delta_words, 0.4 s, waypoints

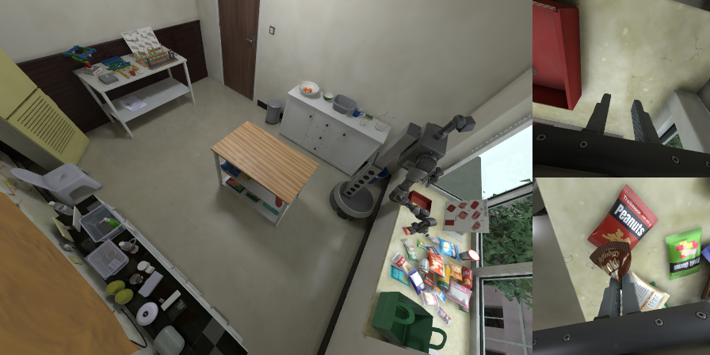R 1545 1473 473, 6 99 -11, 87 -11 -48, 5. L 1951 1442 986, 23 95 -20, 59 3 81, 32. Base. Camera 2180, 10 83 55, 99 -12 0

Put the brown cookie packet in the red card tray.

R up 12 tipnear 1 tipright 1 open 1 L near 1 B500500500
